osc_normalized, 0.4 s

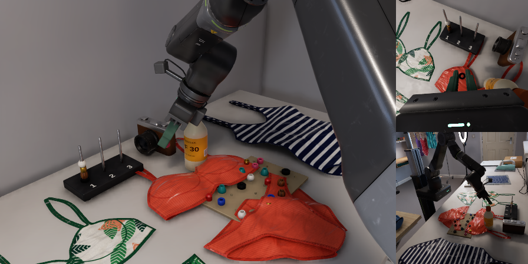R 714 -133 134, 38 33 -87, 65 -76 0, 16. Base. Camera 77 274 526, 70 -55 -45, -62 -78 -1

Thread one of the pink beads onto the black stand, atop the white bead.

[0.356, 0.484, 0.072, -0.003, 0.000, -0.186, 1.00, 0.000, 0.000, 0.000]
